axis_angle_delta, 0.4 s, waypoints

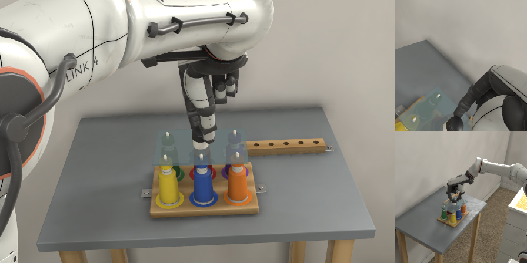R 639 -165 152, 0 1 -100, 97 25 0, 9, tips 13 46 176, 26 89 179, 10 63 99, -14 59 88, -31 58 79. Camera -87 -207 627, 83 6 -55, 4 -100 -5

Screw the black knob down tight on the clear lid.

position: 0.0 0.0 0.0; rotation: -0.05 0.09 -0.99 0.3; gripper: 1.1; thumb: 0.9 -0.4 0.0; index: -0.4 0.3 -0.1; middle: 0.0 0.0 -0.1; ring: 0.0 0.0 -0.1; little: 0.0 0.0 0.0
